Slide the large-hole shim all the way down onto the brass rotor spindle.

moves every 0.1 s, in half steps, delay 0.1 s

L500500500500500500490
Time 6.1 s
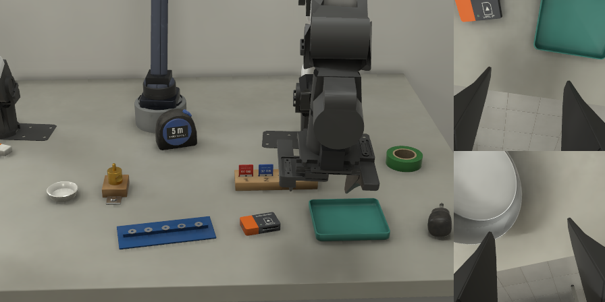C527 R387631486501600502600499492075 L534634474499600500600501492075

L487498504496508501500
L465496509493524504491
L440496516490542507500
L420496525486556510490
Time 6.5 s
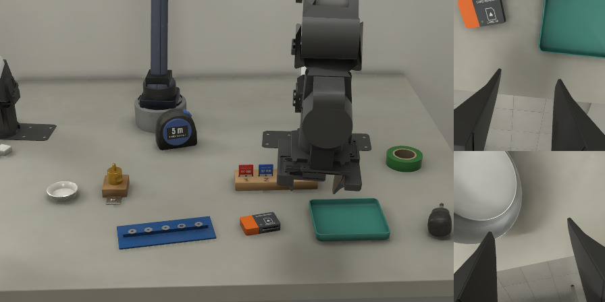C527 R387631486501600502600499492075 L530635475498600499598502483056

L407498531485564511500
L405500531485568511490
L406506529485568513500
L406512527487568512491
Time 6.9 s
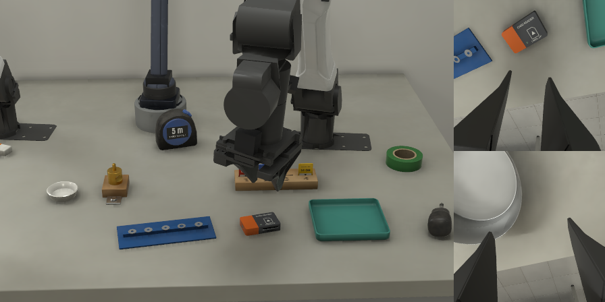C527 R387631486501600502600499492075 L512635481490599493582505443036

L402518530487570512500
L402522530486568510494
L413532529488564510500
L426548525492560509500
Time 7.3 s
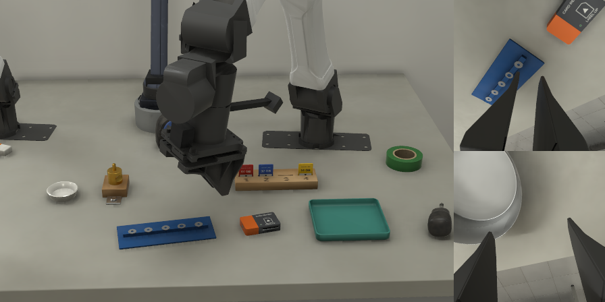C527 R387631486501600502600499492075 L494640486480598493548503412021

L450550520496548507500
L473546515497532505500
L489534512501518502500
hold
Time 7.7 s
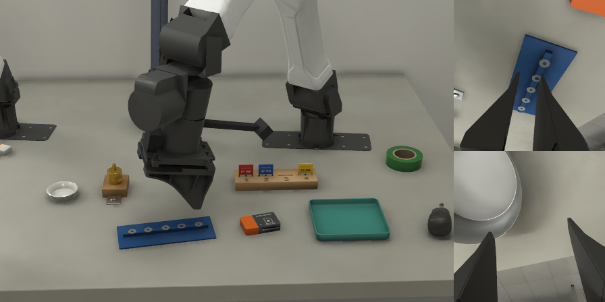C527 R387631486501600502600499492075 L485647488474596494522500402021

L497512505
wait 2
L494512502500504500500
L491514497498506501500
L484514490494508502500
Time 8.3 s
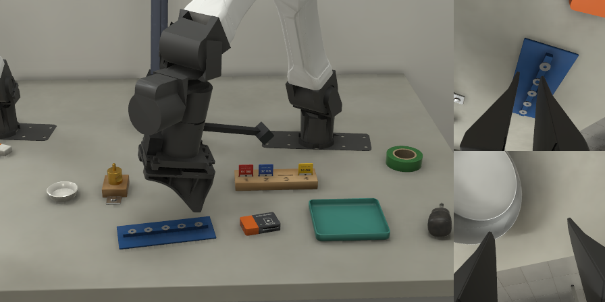C527 R387631486501600502600499492075 L485648488474596494520499402021

L479516486490508503500
L476518484489510504500
L481522487490510503500
L487518491490508503500
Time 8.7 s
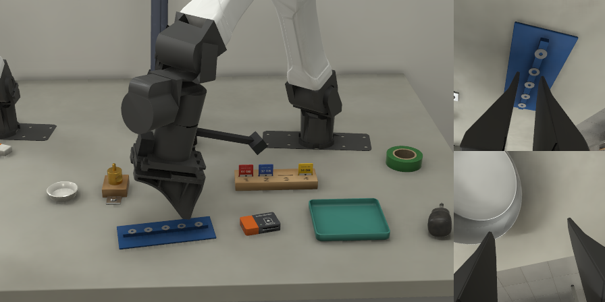C527 R387631486501600502600499492075 L481649485471595489515493401021

L494506494490504503500
L497498497
L499494498494502502500
hold
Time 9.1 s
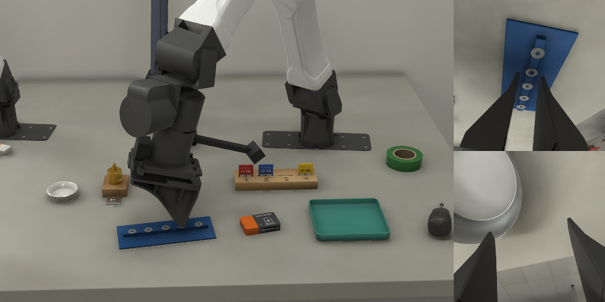C527 R387631486501600502600499492075 L480651484469594486514490401021

hold
hold
L499502496496506499500
L498512494498508499500
L498516494499506498500
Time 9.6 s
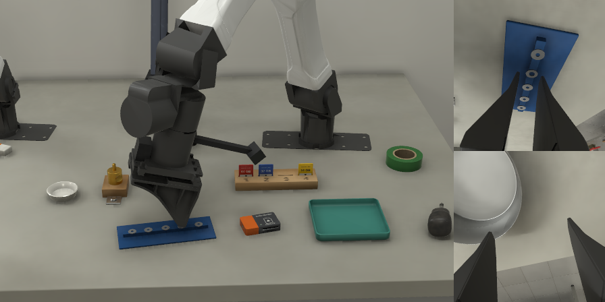C527 R387631486501600502600499492075 L480651484469594486513490401021

L498520501503504495500
hold
L499512498
hold
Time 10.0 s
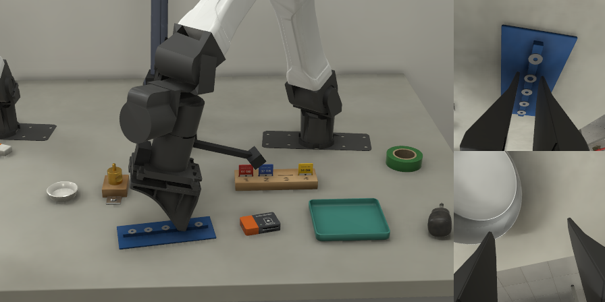C527 R387631486501600502600499492075 L480653484470594487510490401021

hold
L497500497
L499498496498500501497
hold
L498500499498502501497
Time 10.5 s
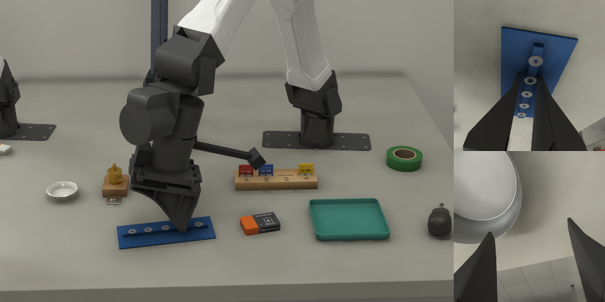C527 R387631486501600502600499492075 L480653484469594487511490401018

hold
L499500498500500500497
hold
L498500499498502501497
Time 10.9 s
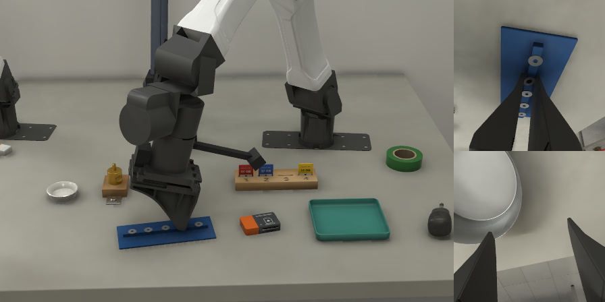C527 R387631486501600502600499492075 L480653484469594488511490401012

hold
L499500498500500500500
hold
hold
L498478499498500501496
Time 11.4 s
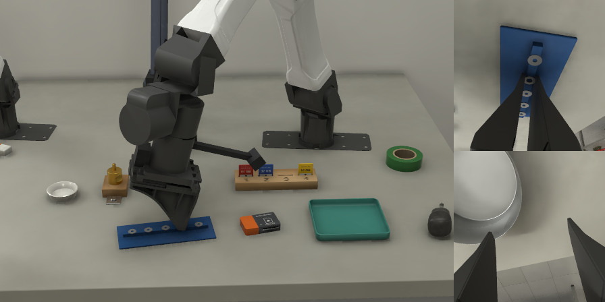C527 R387631486501600502600499492075 L480653483469594487510490401011

L495454497496500501500
L495428497
L490412501497498503500
L477410520
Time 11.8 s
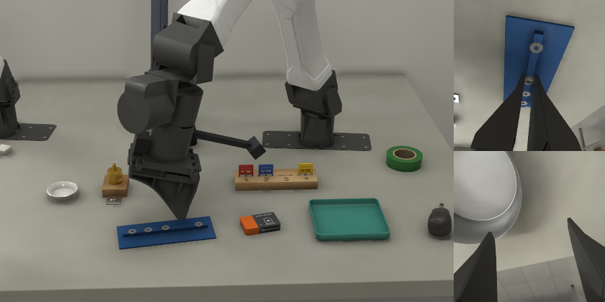C527 R387631486501600502600499492075 L480647484470595488510491401011

L465420542495498506500
L455448564497500505500
L451470573499500504500
L451488580
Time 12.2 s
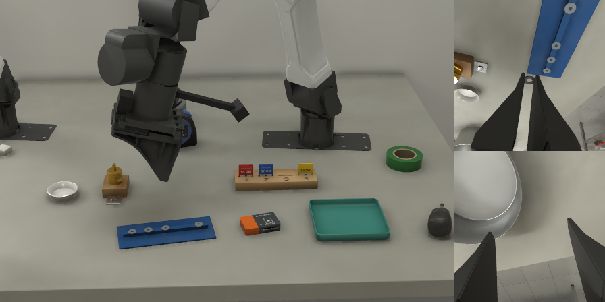C527 R387631486501600502600499492075 L472635493467594488511491401011

L456498582501498502500
L458510582502498499500
L458516576502498499500
L463514564
